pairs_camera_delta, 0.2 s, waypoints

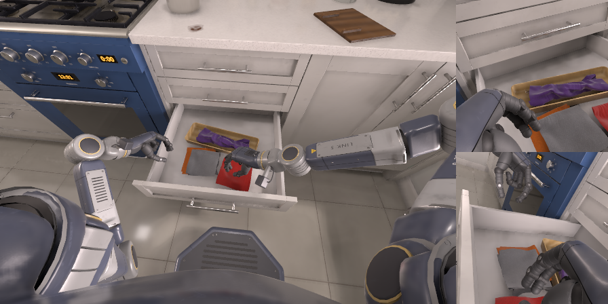R 17 69 622, -34 56 76, -72 -67 17, 14, tips 15 34 123, 23 63 125, 6 63 124, -10 40 65, -21 39 59. L -226 6 629, 49 53 70, -20 84 -50, 31, tips 15 -24 124, 23 -70 126, 6 -70 125, -10 -40 66, -22 -39 59. Base. Head 6 57. Camera 703, 0 -54 -84

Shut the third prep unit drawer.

R: position x=+16 y=+23 z=-15 rotation rx=+0.2 ry=+0.1 rz=+0.6 grip=-1 thumb thumb_x=+0 thumb_y=+2 thumb_z=+0 index index_x=+0 index_y=-1 index_z=+0 middle middle_x=+0 middle_y=-1 middle_z=+0 ring ring_x=+1 ring_y=+0 ring_z=+1 little little_x=+1 little_y=+0 little_z=+0 | L: position x=-1 y=-5 z=-11 rotation rx=+1.4 ry=+0.0 rz=+0.0 grip=+7 thumb thumb_x=+0 thumb_y=+4 thumb_z=+0 index index_x=+0 index_y=-4 index_z=+0 middle middle_x=+0 middle_y=-5 middle_z=+0 ring ring_x=+0 ring_y=+0 ring_z=+1 little little_x=+0 little_y=+0 little_z=+1 | base forward=+0 left=+0 turn_left=+0.0
